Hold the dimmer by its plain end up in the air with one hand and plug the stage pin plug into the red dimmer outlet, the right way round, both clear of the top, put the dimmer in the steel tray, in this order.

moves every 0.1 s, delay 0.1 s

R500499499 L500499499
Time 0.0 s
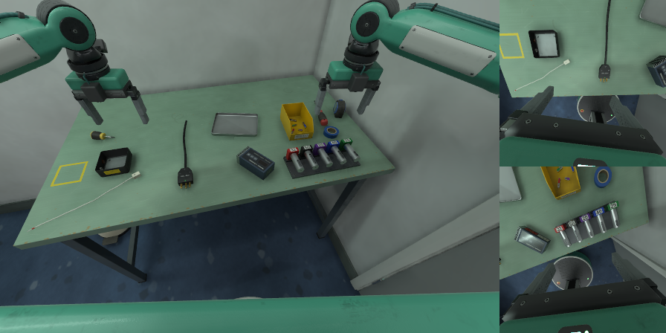C550 R562585373500600500600500502110e630542310 L416584362500600500600500503110e356541291

R498501499501499500500 L502502499499500500500
R494504499502497501500 L505507499497499500494
R488509499505494503500 L509515499492498499500
R480515500508491504497 L514524499488497498496
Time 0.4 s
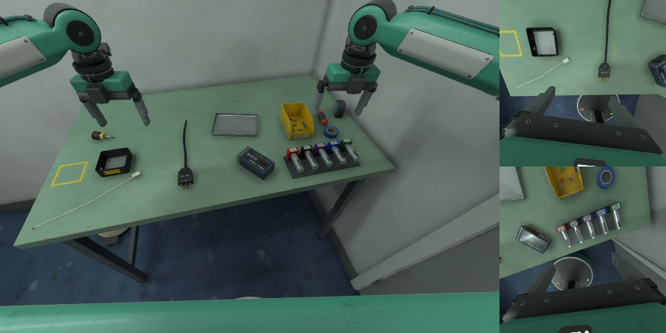C550 R560586374499600503600501505110e630542311 L418587362500600496600500504104e357542293

R475519500509489504500 L518530499485497498500
R473520500510488505497 L519532499484497498495
R472521500510487505500 L520533500483497498500
R472520499510487505500 L520532499483496498495e525515526
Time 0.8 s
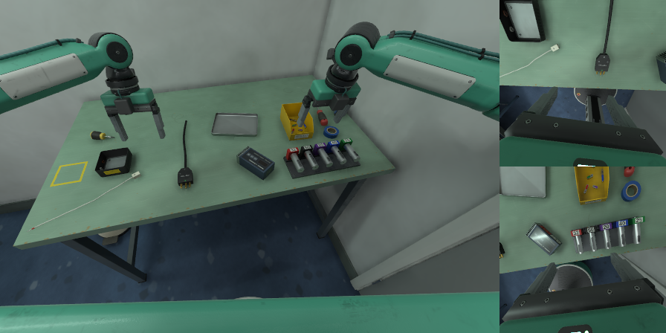C550 R549595374491598516597505523106e630547311 L426601362504596473600498509095e364547302

R471520499511487506500 L520532499484496498500
R472520499511488506497e497512503 L520532500484497498496
R472520499510488505500 L520533500484497498500
R471520500510487505500 L519533500484496498500
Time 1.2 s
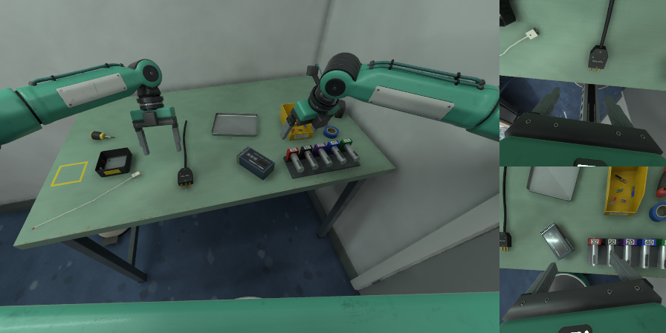C550 R536605374479594528590507543103e629553312 L435616363509586449599499515086e375555313

R471520499510487505500 L517534500486497498500
R471520498511487505500 L515536500488498499500
R472520498511487506500 L510530499492498499500e523521510
R473522498510488506497 L506521498496499499500e516513507
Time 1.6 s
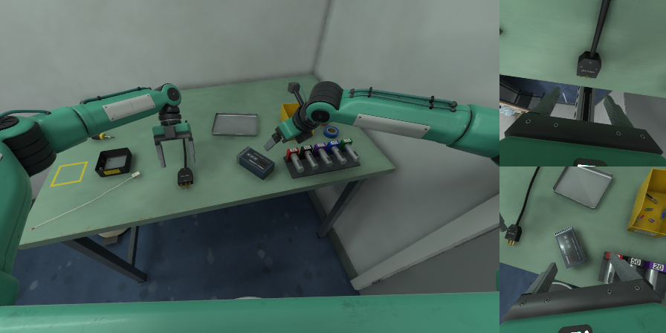C550 R523614374466586537579505561103e626561314 L442631363513573433598500520086e388567320

R474525498509489505500 L503511499498499500500
R476529498508490504500
R483526499507493503500
R489519499504495502500
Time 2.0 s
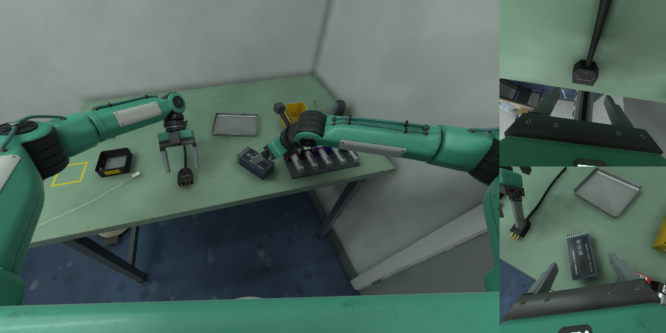C550 R512627374454579541568501574100e623570315 L443636363515571431598500521086e392571322

R495510498502497501500
hold
R500500499
hold
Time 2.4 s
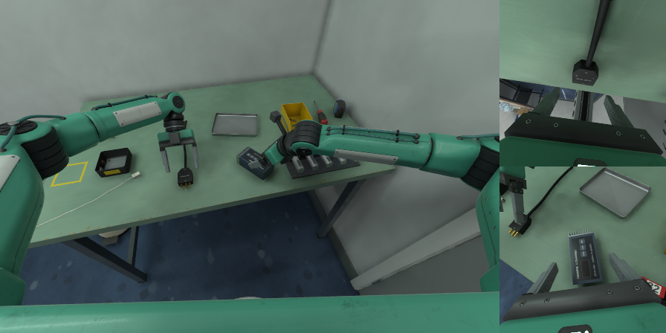C550 R510631374451577542565500576100e622575316 L443636363515571431598500521086e392571322

hold
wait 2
R501498498 L500498498
hold
R500498499
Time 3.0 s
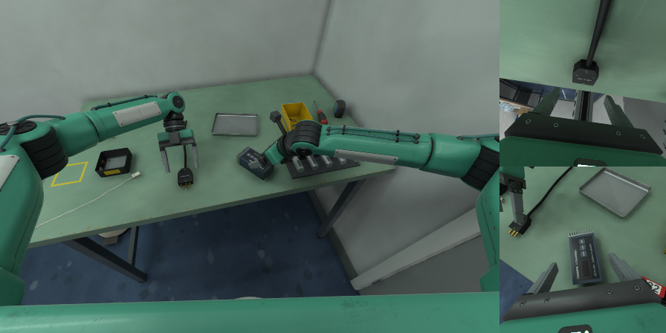C550 R510630374451577542565500576100e622575315 L443636363515571431598500521086e392571322

Re499497502
hold
R500500499 L500500499
R500504500 L499503500
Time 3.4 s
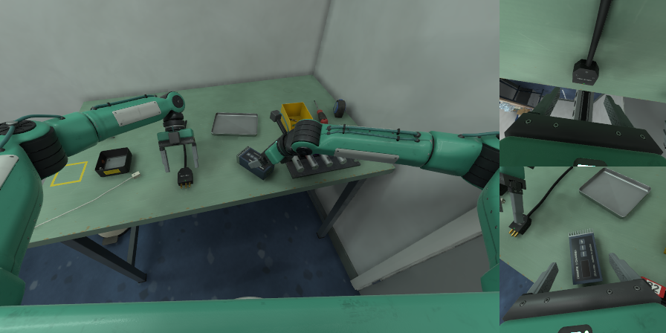C550 R510630374451577542565500576100e622573316 L443635363515571431598500521086e391571322

R500510501500501500495 L499508500500501500494
R499516502 L499513500
R499519501500500500492 L499516500500500500494
R500520499 L500516500
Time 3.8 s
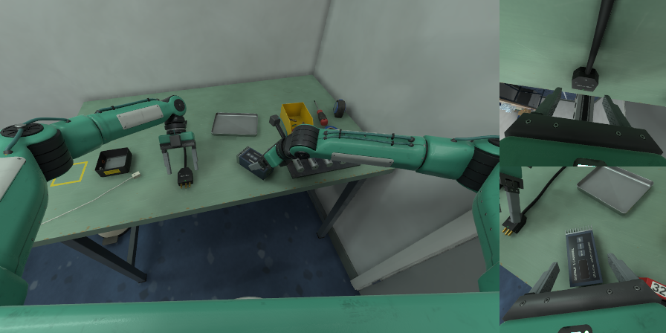C550 R510636375452577542566500576088e621576316 L442640363514571431598500520074e393573322

R500518498 L500514500
R500513498 L500511499
R500508499 L500507498
R500504499
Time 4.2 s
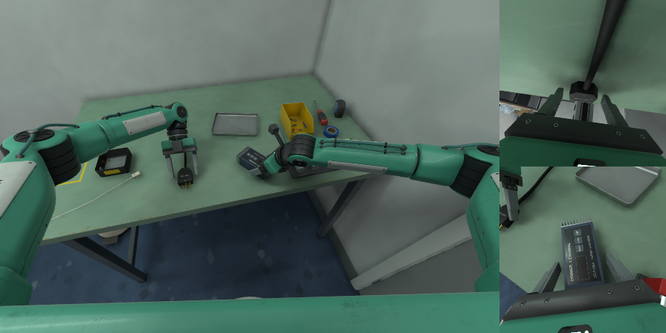C550 R510643375452577542565500576088e620581315 L442646364514571431598500520074e395576322

R500501499501500500497 L500499499500500500497
hold
R500499499500500500460 L500499499500500500460
R500498499500500500460 L500499499501500500460
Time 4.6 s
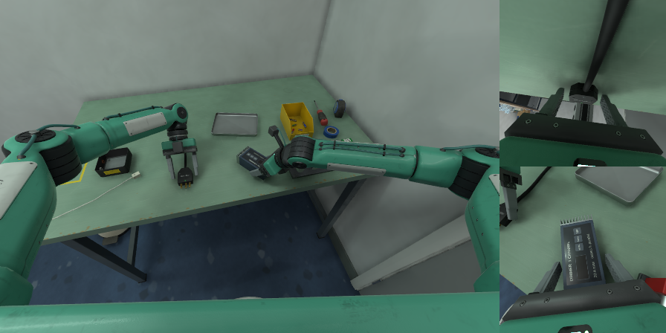C550 R510644375451577542565500576075e620582315 L442646364514570430598500520061e395577322

R500499499500500500460 L500499499501500500460
R500498499500500500490 L500499499500500500490
R500498499500500500490 L500498499500500500490
R500494499500500500490e500494502 L500494499500500500490
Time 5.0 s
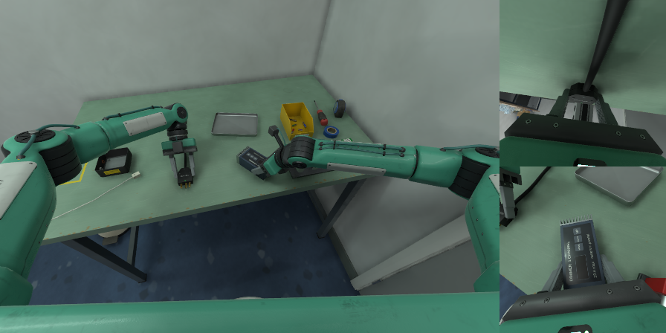C550 R510644375452577542565500576065e620582315 L442646364514571431598500520049e395577322

R500488499 L500486499501500499500
R499478500501499501500 L500474499502501497500e493486499
R499471499503497502500 L501464499503503495500e491481499
R499464498505494502500 L502461500506505491500e488483497
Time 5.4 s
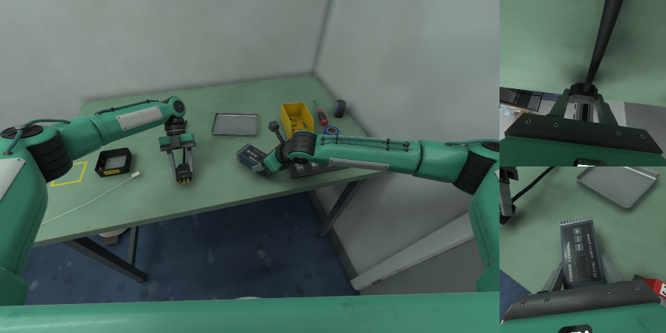C550 R510638375451577542564500577065e620578315 L442639363515572432598497519049e393573321

R500464499506492503500 L503463502508506488500e487486495
R501468501507490504500 L504467506508507487500e493488498
R501475501508489504500 L506472508508507486500
R503480502509490503500 L507474509509507486500
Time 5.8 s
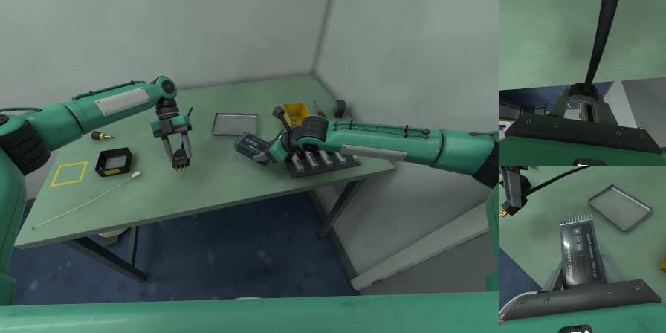C550 R510624375442571541553495584065e625571314 L444623366522576439597477508049e386566320

R503482502508490503500 L508474508509507486500
R503484501508489504500 L507474508509507486500
R504485502508489504500 L507475508509507486500
R504485502508489503500e506491496 L507475508509507486500
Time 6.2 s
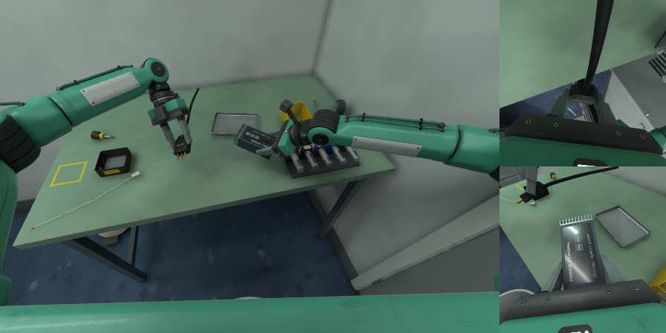C550 R511617376433563538539486591065e628567311 L447612370533578446590457493049e384563318

R504484502508489503500e505495496 L507475509509507486500
R504484502508489504500e505501495 L508474509509507486500
R504484502508489504500 L508474508509507486500
R504484502509489504500 L507474508509507486500
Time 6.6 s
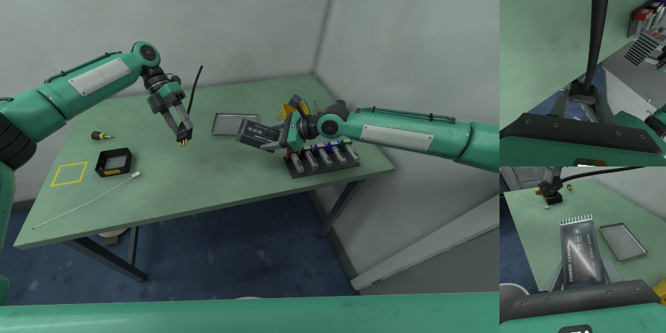C550 R513612378424556533523477594065e631565309 L451602375544576453577441476049e383562318

R504485501509489504500 L507474508509507486500
R503485501508489504500 L508474508509507486500e506496505
R503484501508489504500 L508474507509507486500
R503485501508489503500 L507474507509507486500
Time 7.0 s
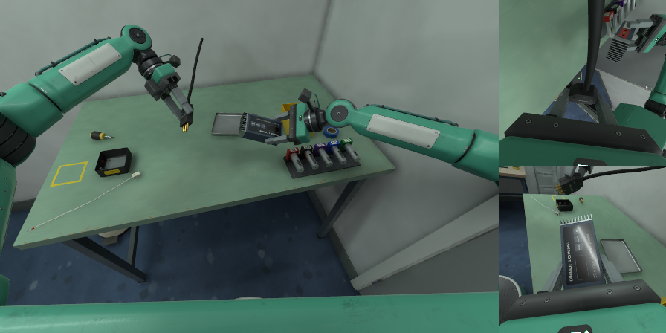C550 R514605379416548525508466594065e633571306 L454590379555572457560430460049e383561318

R502488500508489503500 L507475507509507486500
R499493499508489504500 L508480506509507486500
R496499499508490504500 L510486504509507486500
R493504498508490504500e489518504 L512492502509507486500
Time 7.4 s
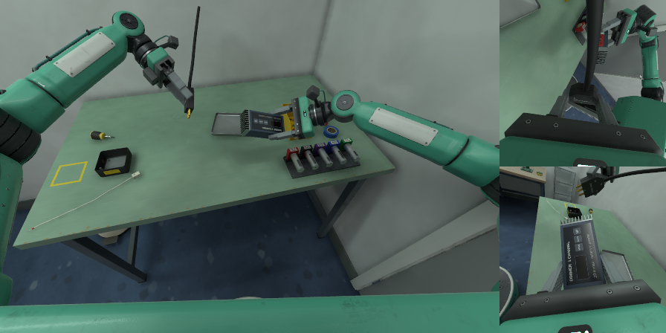C550 R515602379411542515494455589065e632579306 L457581382565565460538427444049e385561319

R491507496508489504500e487518505 L513496500509507486500
R490508496507489504500 L513498500509507486500
R491509496507489503500 L513499500509507486500
R491508496508490504500 L513499500509507486500
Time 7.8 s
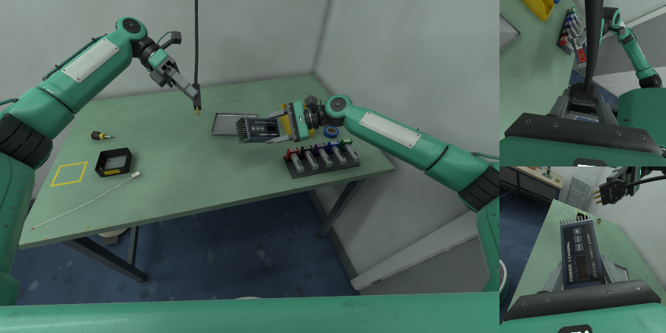C550 R511606378407537504481444581065e627586307 L463580383573555460516429431049e387566320

R491508496508490504500 L513498499509507486500e509509504
R491508496507489504500 L513498499509507486500
R491508497507489504500 L513498499509507486500
R491508497507489504500 L513498499509507486500
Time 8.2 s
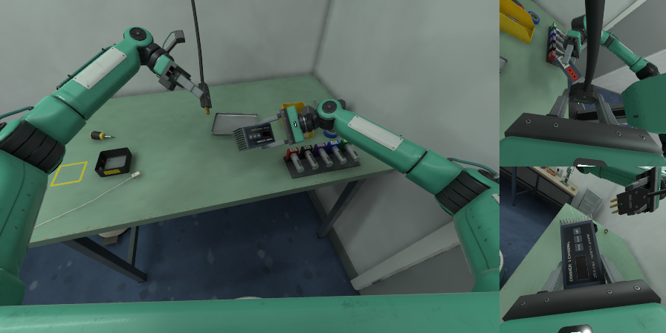C550 R507611377406532492471434570065e620593309 L469580384580544459493439421049e390571321

R491507497508489503500e481508509 L513498499509507486500
R491502499508490503500e481503511 L513498499509507486500
R491495501507490504500 L513499498509507486500
R491488504507490504500 L514502496509507486500
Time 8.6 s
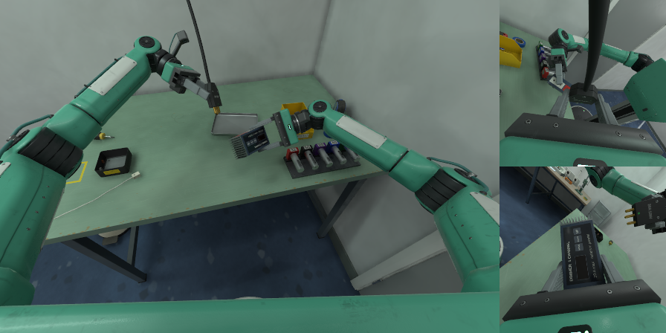C550 R503614377407530480464425556065e613597313 L475579384583532455472454416049e395576322

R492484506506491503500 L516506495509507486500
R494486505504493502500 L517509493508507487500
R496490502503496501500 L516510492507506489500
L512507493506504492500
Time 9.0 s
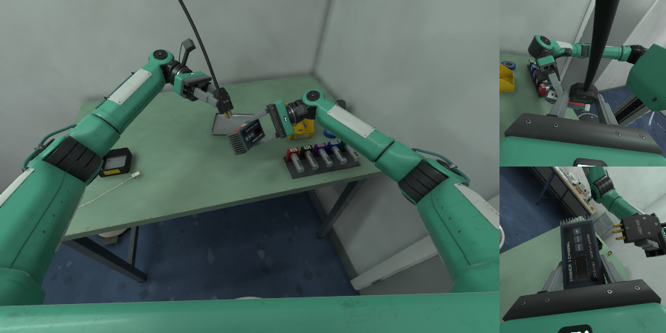C550 R500609379409529470460420544065e604596318 L482583382583521449455472415049e402583323

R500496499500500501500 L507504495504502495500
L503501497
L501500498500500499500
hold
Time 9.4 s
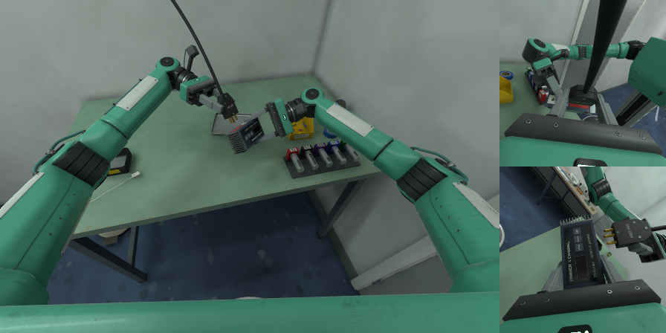C550 R500608379409529470460419543065e603595319 L485585381583518448451479415049e405587323

hold
hold
hold
hold
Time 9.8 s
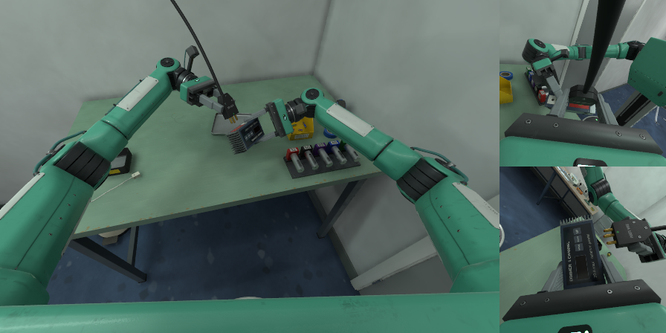C550 R500608379409529470460419543065e603595319 L485585381583518447451479415049e405587323

hold
L500501498
L501503497
L502504496500499499500
L501504496
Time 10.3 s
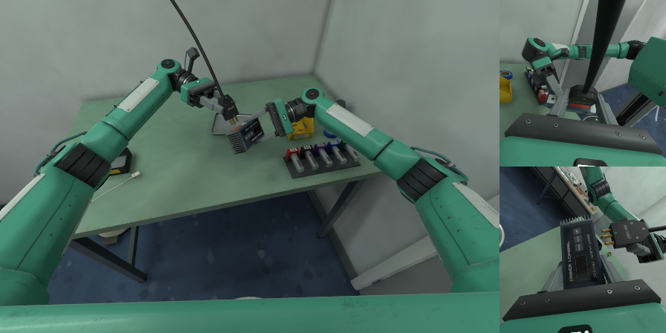C550 R500608379409529470460419543065e603595319 L485586380583518448451479415049e405588323

R500498498 L501503496
L502503496e501499500
L502503496
L501502496
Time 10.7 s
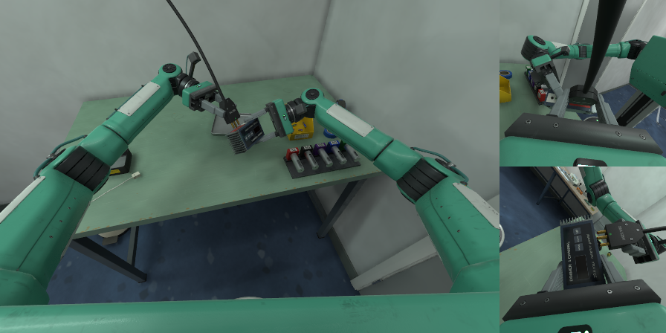C550 R500608379409529470460419543065e603595319 L486589379584517448452479415049e404589322

L502503496
L502503496499500500500
L501502497
L500500498
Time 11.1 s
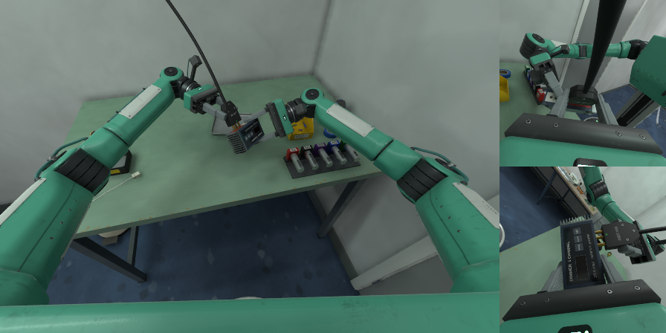C550 R500608379409529470460419543065e603595319 L487590378584516448452479415049e403590321

hold
hold
L502504494502499500500
L505509491503498499500
L506513489503498499500
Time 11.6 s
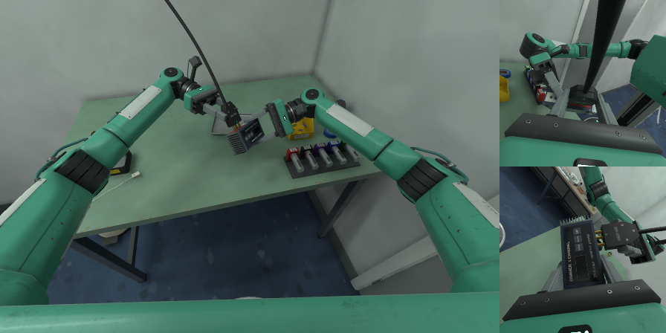C550 R500609379410530470459419543065e603595319 L487591378584516449452480414049e403591320

L507514489503498500500
L508514488503498500500
L508515488
L509515488502500501500
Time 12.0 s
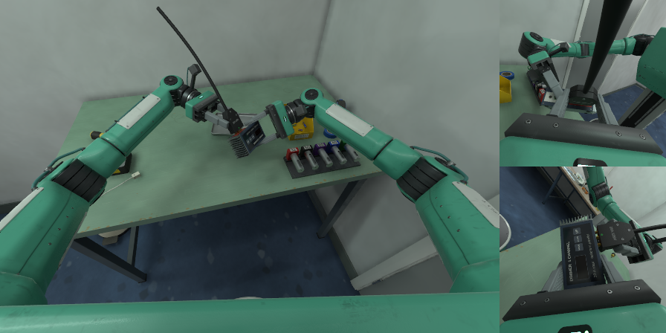C550 R501611378411533467455420540065e603595319 L488595375587516453455486412049e400596317

L509514489502500501500
L508512490
hold
L507510492500501503500
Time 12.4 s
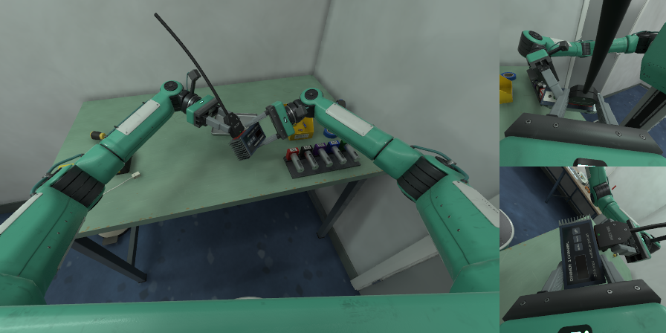C550 R501611378412535467454420538065e603594320 L489597374588516455456488411049e398598315

hold
L507509492
hold
L507508493501500502500
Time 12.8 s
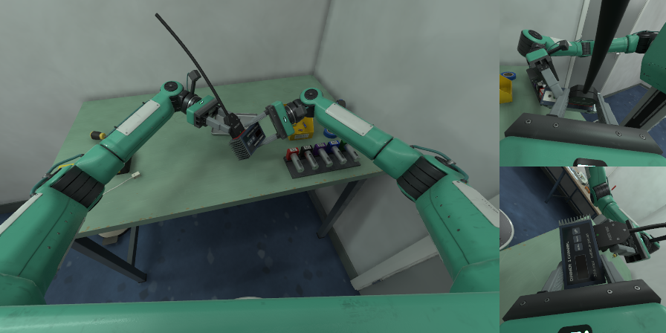C550 R501611378412534467454420538065e603594320 L489597374588516455456488411049e398598315

L506506493504499502500
L506505494502501503500e502496503
L507507497495505505500
L508508496496504505500
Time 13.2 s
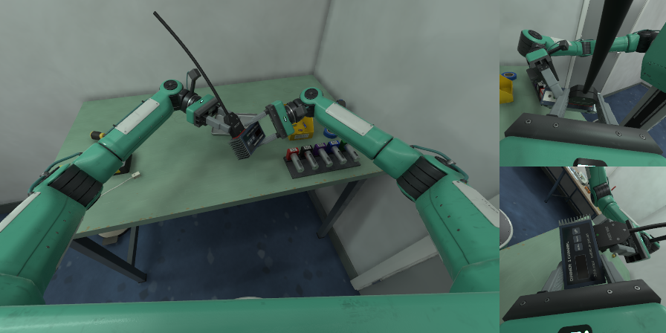C550 R501611378412534467455420538065e603594320 L489596374587517454456487411049e398597316

L506508492504498501500
hold
L505507495497503503500
L507507496
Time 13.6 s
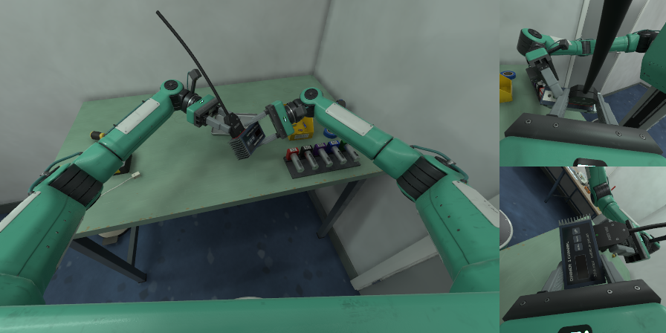C550 R501611378412534467455420538065e603594320 L489596374587517454456487411049e398597316

L507508493504498501500
hold
L505507495498503503500
L507508496496505504500
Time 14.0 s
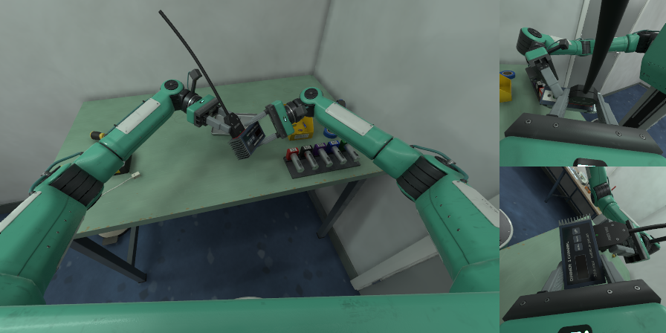C550 R501611378412534467455419538065e603594320 L489596374587517454456486411049e398597316

L508509494500501503500
L506507492503499501500
hold
L505507493
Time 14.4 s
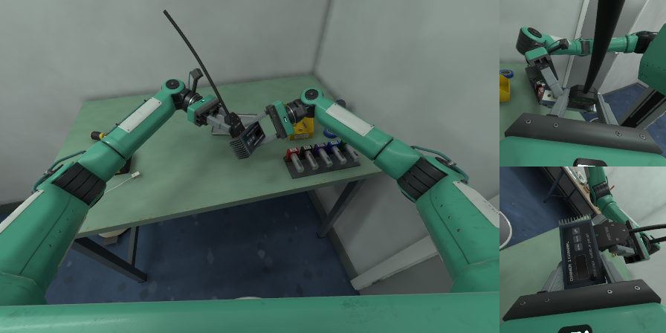C550 R501611378412534467455420539065e603595319 L489597374587517453455486412049e400597317

R496488503
hold
hold
hold
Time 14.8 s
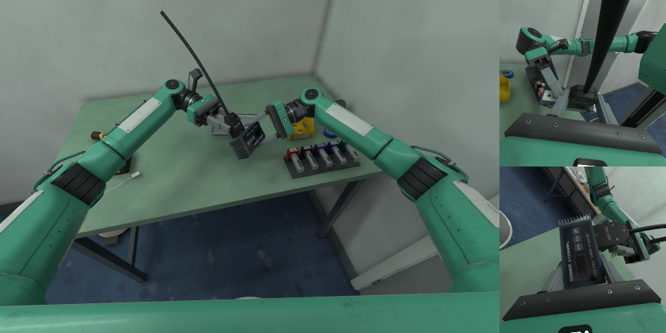C550 R501611378412534467455420539065e603594319 L489597374587517453455486412049e399597316

hold
hold
hold
hold
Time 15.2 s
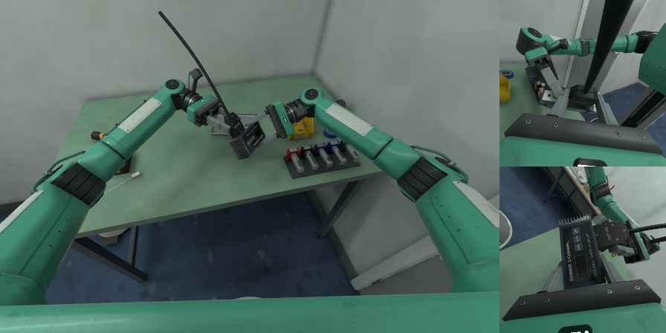C550 R501611378412534467455420539065e603594319 L489597374587517453455486412049e399597316

hold
hold
L504503497500501502500
L502498501498502503500
L500494503497502503500
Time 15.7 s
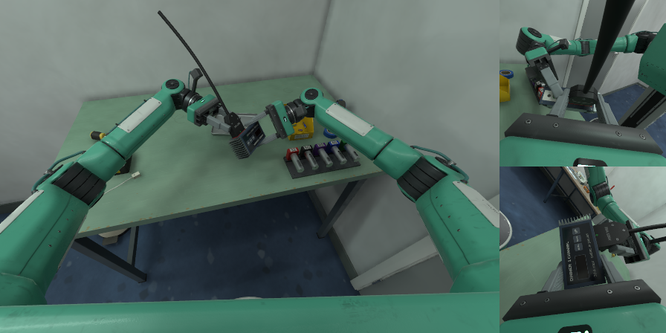C550 R501611379411533468455420539065e603594320 L489596374586517452454485412049e400596317

L498492504497502502500e508488509
L496491505497501501500
L496491505498501501500
L497493503
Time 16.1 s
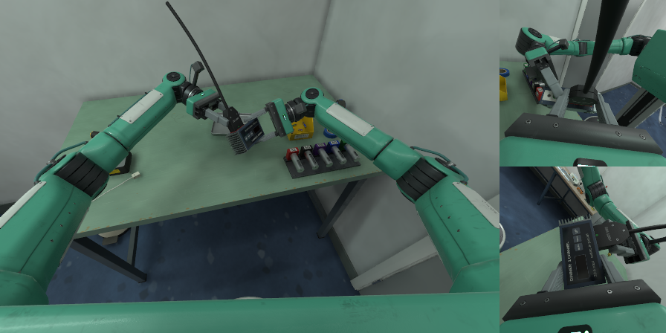C550 R500608380409529470460420544065e603595319 L488593376584518448451480415049e403592320

hold
L497495501500498499500
hold
hold
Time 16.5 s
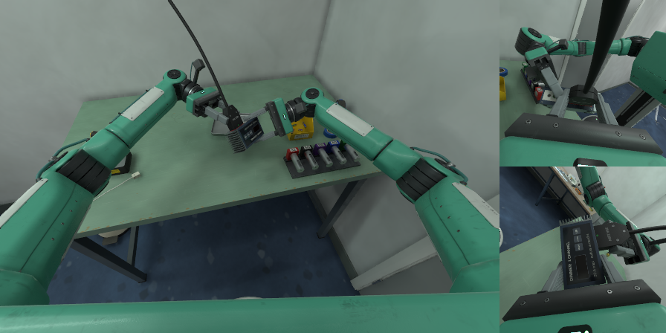C550 R499607380409528470461419544065e603595319 L488592377583518447450479416049e404591321

hold
hold
hold
L498498500
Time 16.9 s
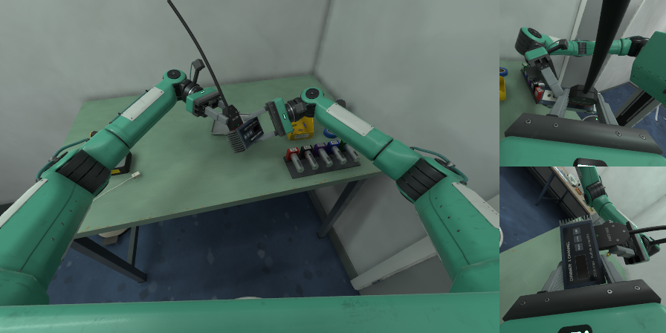C550 R499607380409528470461419544065e603595319 L488592377583518447450479416049e404591321

L499499500500498499513
L499499500
hold
hold
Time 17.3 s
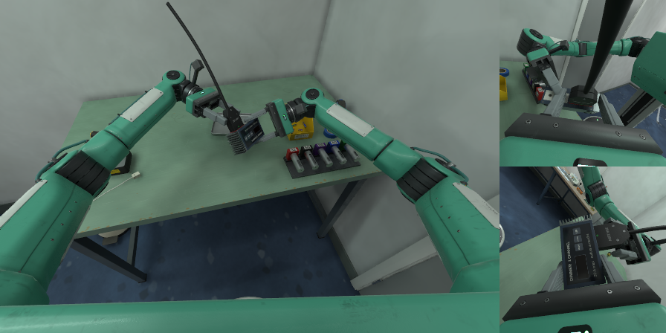C550 R500608379409529470460419543065e603595319 L488593377584517448451479415062e403592321

hold
L497498500
L492497503
L484496508
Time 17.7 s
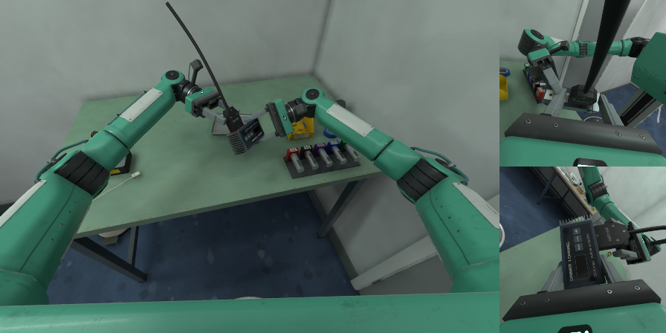C550 R500608379409529470460419543065e603595319 L487592378584517448452479415062e403592320

R500497499499500501500 L477497511499499501509
R499498501498502501500 L469500512498496504500
R498499504497504500500 L463504512497493507512e486490498
R498500509494507498500 L457508512496491509500e481489495
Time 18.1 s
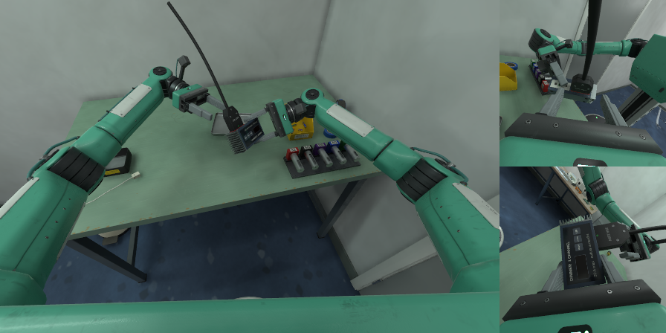C550 R499609380409529472461420546065e603595319 L475592383585519451456475413081e401589321

R497501514492511497500 L454510512496489510512e479490494
R496502517491513497500 L454511512496489511500e481491493
R497502517490513497500 L455511511496489511512e483490494
R498502518490513496500 L457510511496489510500e486490495
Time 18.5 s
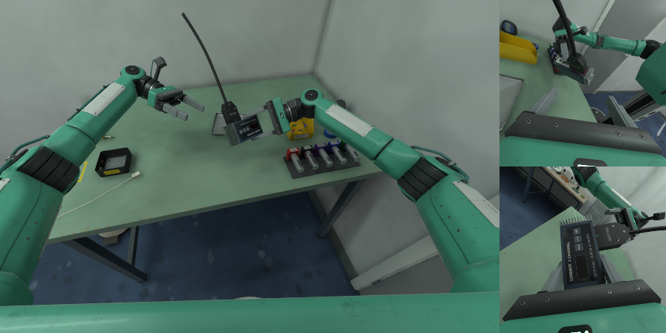C550 R498610387406531484465429561065e604594319 L455597389588530464475464410105e391585317

R497502518490513496500 L460509510496490509503e490491497
R497502517491514497500 L470507507497493507500
R497502517491514497500e497491505 L482504503498496505500
R498502517490513496500e495488507 L492501500
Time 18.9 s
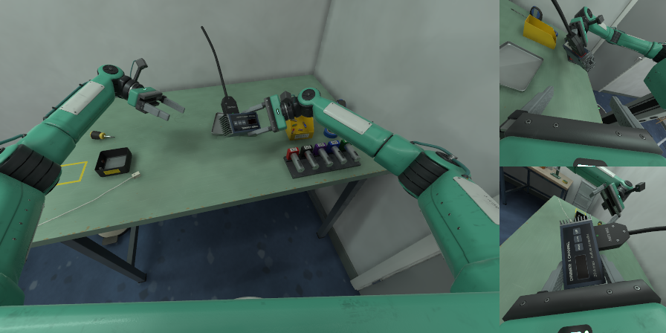C550 R497612396407537499476441577065e604592321 L440602394588539474492457410110e384581314

R498502517490513496500
R498503517491514497500
R499502517491514497500
R499503516491513496500
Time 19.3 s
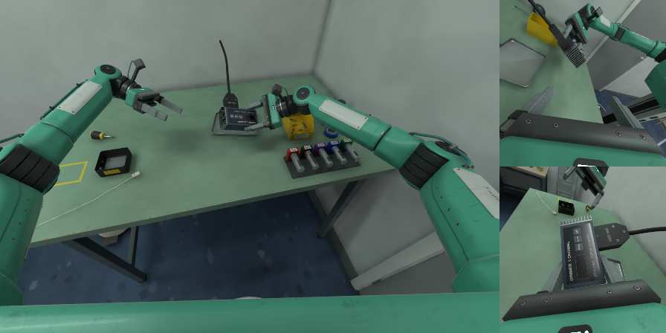C550 R495615404411544512490456589065e602586323 L438602394588540474493457410110e384581314

R498502517491513496500
R498502517491513497500
R498503516491513497500
R498503516491513496500e484481511
